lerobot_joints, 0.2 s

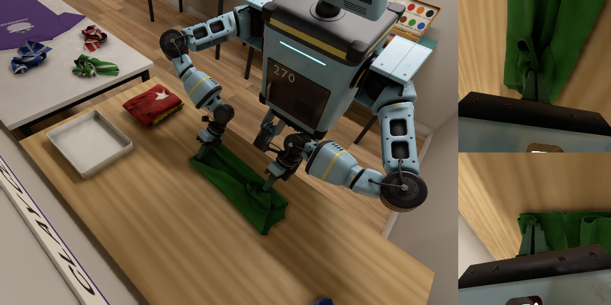R joints 91 33 -122 118 -156 73 25, 417 -156 27, 54 -5 -84, -84 7 -54, 3. L joints 81 41 -106 131 29 -81 5, 358 140 68, 42 -5 -90, -90 8 -43, 2. Torso joints 483. Base. Camera 846 301 844, -51 -37 -78, -68 73 10
{"right_j1.pos": 91.4, "right_j2.pos": 33.1, "right_j3.pos": -122.3, "right_j4.pos": 118.3, "right_j5.pos": -155.9, "right_j6.pos": 73.5, "right_j7.pos": 24.6, "right_grip.pos": 3, "left_j1.pos": 81.5, "left_j2.pos": 41.2, "left_j3.pos": -105.6, "left_j4.pos": 131.1, "left_j5.pos": 29.5, "left_j6.pos": -80.5, "left_j7.pos": 4.8, "left_grip.pos": 2, "t1.pos": 483.4, "forward.pos": 0.0, "left.pos": 0.0, "turn_left.pos": 0.0}

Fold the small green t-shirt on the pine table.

{"right_j1.pos": 91.4, "right_j2.pos": 33.1, "right_j3.pos": -122.3, "right_j4.pos": 118.3, "right_j5.pos": -156.0, "right_j6.pos": 73.5, "right_j7.pos": 24.6, "right_grip.pos": 5, "left_j1.pos": 79.7, "left_j2.pos": 41.0, "left_j3.pos": -106.5, "left_j4.pos": 130.7, "left_j5.pos": 27.0, "left_j6.pos": -80.3, "left_j7.pos": 5.6, "left_grip.pos": 0, "t1.pos": 483.4, "forward.pos": 0.1, "left.pos": -0.1, "turn_left.pos": 0.0}
